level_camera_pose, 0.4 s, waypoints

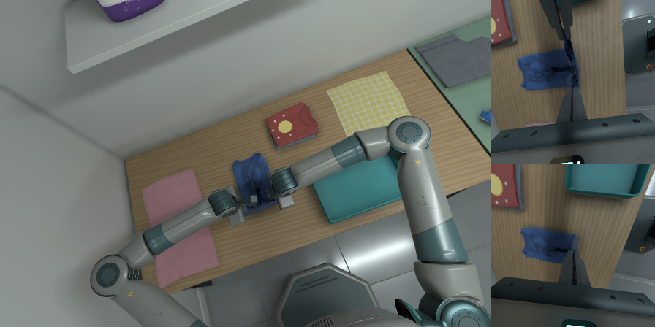R -88 1029 275, -18 98 10, 28 15 -95, 4. L -219 1029 233, 5 99 16, 30 14 -94, 2. Base. Camera 1207, -19 91 37, 98 20 0
R478757319482598510528515405004 L445757308505599516530514406002 B500500500

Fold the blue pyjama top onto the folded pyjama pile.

R471754340482598510528515405006 L438754329505599514530512405000
